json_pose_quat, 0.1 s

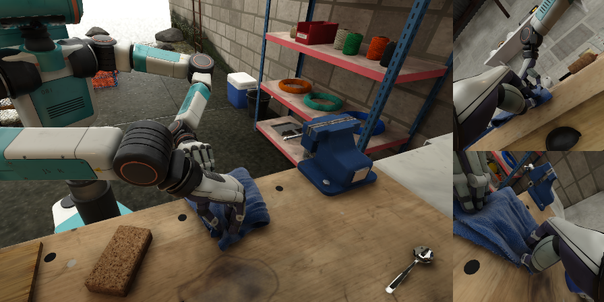R 755 -63 183, 21 -5 -98, 49 87 6, 8, tips 15 31 122, 22 56 121, 4 53 125, -13 48 119, -28 49 106. L 635 -3 174, 71 -49 -51, -43 28 -86, 0, tips 15 -41 123, 22 -53 121, 5 -50 123, -13 -47 119, -28 -50 106. Camera 914 -318 566, -44 69 -58, 84 55 2
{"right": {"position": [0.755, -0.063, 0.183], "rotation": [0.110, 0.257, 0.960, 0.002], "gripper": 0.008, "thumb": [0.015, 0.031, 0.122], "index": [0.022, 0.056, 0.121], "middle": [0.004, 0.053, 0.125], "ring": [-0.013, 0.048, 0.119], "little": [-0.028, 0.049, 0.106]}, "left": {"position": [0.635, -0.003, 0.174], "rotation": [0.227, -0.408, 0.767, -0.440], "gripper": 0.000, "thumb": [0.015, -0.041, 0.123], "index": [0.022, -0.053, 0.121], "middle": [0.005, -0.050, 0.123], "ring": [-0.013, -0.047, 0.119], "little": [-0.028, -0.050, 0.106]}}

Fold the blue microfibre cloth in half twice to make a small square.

{"right": {"position": [0.755, -0.063, 0.179], "rotation": [0.109, 0.257, 0.960, 0.001], "gripper": 0.000, "thumb": [0.021, 0.072, 0.100], "index": [0.019, 0.033, 0.110], "middle": [0.006, 0.035, 0.116], "little": [-0.028, 0.050, 0.106]}, "left": {"position": [0.635, -0.002, 0.173], "thumb": [0.022, -0.082, 0.096], "index": [0.019, -0.031, 0.110], "middle": [0.005, -0.037, 0.116], "little": [-0.028, -0.049, 0.106]}}
